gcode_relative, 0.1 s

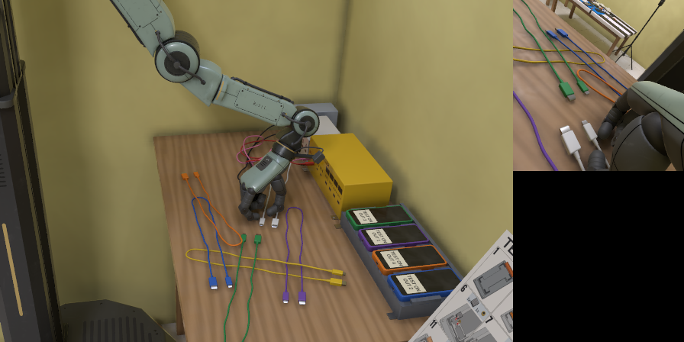R 488 -139 -1, 5 -9 -99, -97 -23 -2, 8, tips 22 37 128, 23 76 131, 8 52 89, -13 48 80. Base. Camera 158 -1333 830, 22 84 -49, 97 -22 5

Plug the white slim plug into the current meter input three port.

G91 G1 X0.1 Y0.0 Z-0.6 A0.0 B0.0 C0.0 S7.1
M100 (index) 0.0 -2.0 0.1
